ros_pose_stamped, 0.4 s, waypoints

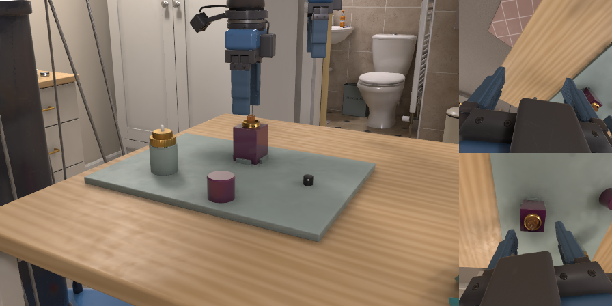R 458 72 916, 0 0 -100, 25 -97 0, 63. L 482 331 981, 0 0 -100, 44 -90 0, 94. Camera 828 -617 1089, -48 82 -32, 86 50 -1
right_pose: {position: {x: 0.4577, y: 0.0718, z: 0.9155}, orientation: {x: -0.992, y: -0.127, z: -0.001, w: 0.001}}
right_gripper: {position: 0.0630}
left_pose: {position: {x: 0.4822, y: 0.3314, z: 0.9812}, orientation: {x: 0.974, y: 0.225, z: 0.000, w: 0.001}}
left_gripper: {position: 0.0940}

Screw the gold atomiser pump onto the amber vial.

right_pose: {position: {x: 0.4207, y: 0.0266, z: 0.9174}, orientation: {x: -0.881, y: -0.474, z: -0.001, w: 0.001}}
left_pose: {position: {x: 0.4821, y: 0.3311, z: 0.9814}, orientation: {x: 0.974, y: 0.225, z: 0.000, w: 0.001}}
